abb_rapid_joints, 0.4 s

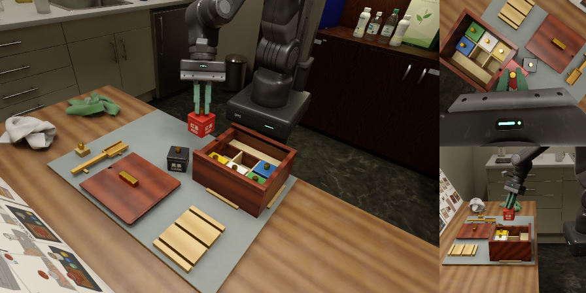R joints 9 19 107 30 38 -66, 465 -48 190, 37 26 -89, 58 -81 1, 14. Torso joints 486. Base. Camera 974 274 539, -70 -36 -61, -51 86 8
MoveAbsJ [8.6,19.0,107.2,30.4,37.8,-65.9], vmax, fine, tool0;
g_MoveTo 14.1;
Set_torso [486.3];
Set_base [0.0,0.0,0.0];

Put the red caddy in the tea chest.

MoveAbsJ [-8.0,15.4,111.0,24.5,32.2,-48.4], vmax, fine, tool0;
g_MoveTo 0.2;
Set_base [-0.2,-0.2,0.0];
